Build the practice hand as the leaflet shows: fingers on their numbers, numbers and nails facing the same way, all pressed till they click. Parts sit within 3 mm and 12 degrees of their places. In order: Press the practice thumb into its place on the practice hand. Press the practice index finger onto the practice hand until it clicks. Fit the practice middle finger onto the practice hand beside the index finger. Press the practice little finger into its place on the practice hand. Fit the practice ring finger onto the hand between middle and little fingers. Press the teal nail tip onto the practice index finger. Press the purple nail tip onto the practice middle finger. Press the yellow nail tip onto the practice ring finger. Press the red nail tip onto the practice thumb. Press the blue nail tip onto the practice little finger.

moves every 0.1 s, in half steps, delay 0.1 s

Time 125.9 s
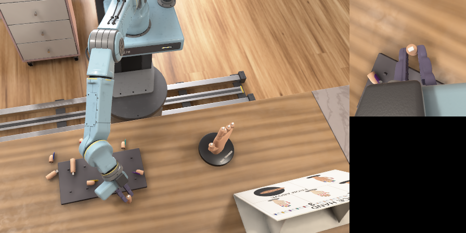C560 R487771329552571452432500426015e464701428

R500508500
R500510500
R500500500
hold
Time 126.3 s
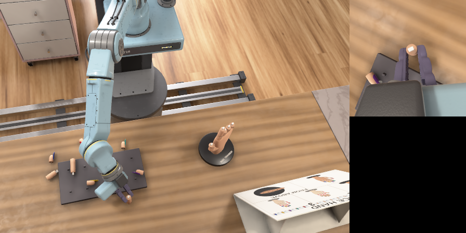C560 R487772329552570451432499426015e464702428

hold
hold
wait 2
R500500500500500500510
R500500500500500500509
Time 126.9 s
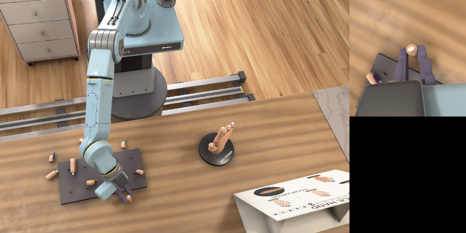C560 R487772329552571452432500426015e464702428

hold
hold
R501500502
R502500503
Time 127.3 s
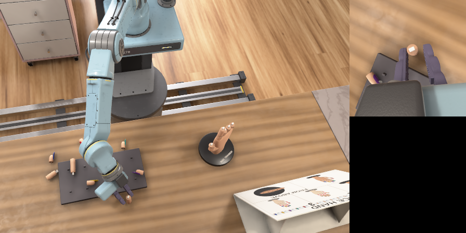C560 R487772329552571452432500426024e464702428

R504498505
R499490506498500501500
R496482505496496508500
R492476506493488517500
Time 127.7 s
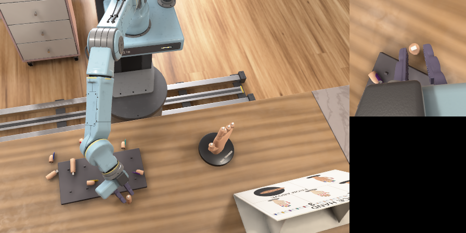C560 R487771330551571451433498426024e464700429

R494478505488478528500
R494482502482468540500
R496488501479462550500
R496490498480456554500
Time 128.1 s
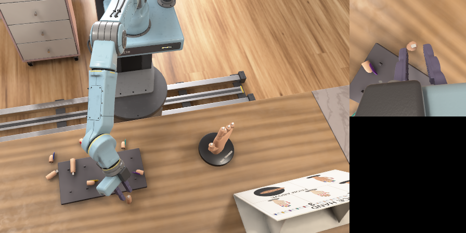C560 R486766331542577453451475416024e467695430

R496490498481454556500
R495494496485454558500
R496492498488454555500
R496490495491452553500
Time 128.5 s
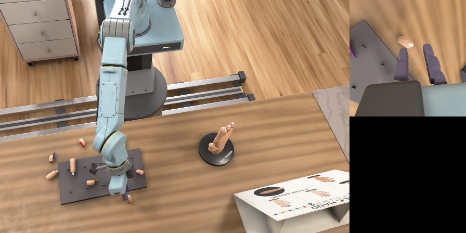C560 R485764330524585454498453412024e474692430

R495490496494450553500
R496494495497450554500
R498494494498450556500
R495498494502452555500
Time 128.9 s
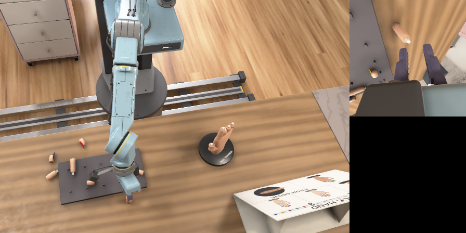C560 R484762329505590456549459423024e481692430

R495502494506450553500
R496506495508454549500
R496506498508462541500
R499506498507472530500
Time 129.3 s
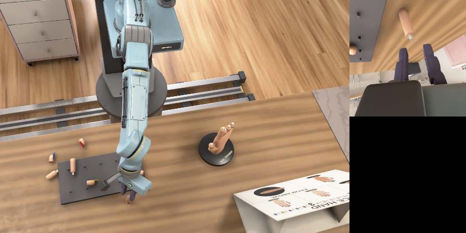C560 R483763328486590458584489447024e488696429

R496504498506482518500
R500502500
R503502500500498503500
hold
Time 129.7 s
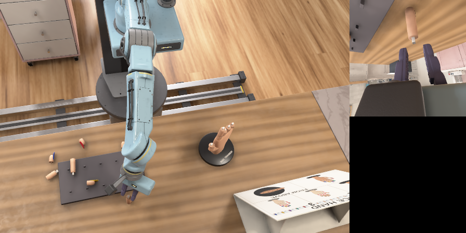C560 R483764328480589459590501457024e490699428

hold
R498510501
R498520501500502500500
R500532500
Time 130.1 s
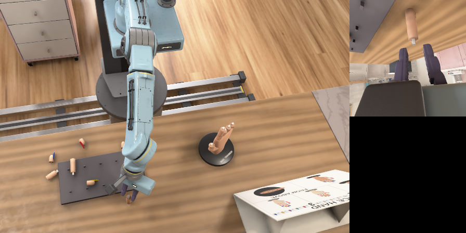C560 R483765328480589458590501457024e491699429

R502536499
R502528499
R502516499
R500508500
